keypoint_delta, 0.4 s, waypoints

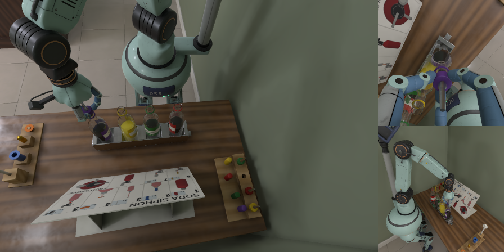R -259 549 311, -1 100 0, -21 0 98, 22, tips 0 -17 145, 18 10 145, -17 9 143. Base. Camera 811, 9 89 44, 99 -10 0

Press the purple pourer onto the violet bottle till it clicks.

R499523500498501516504501487t501530481i465480472m533482475 B500500500
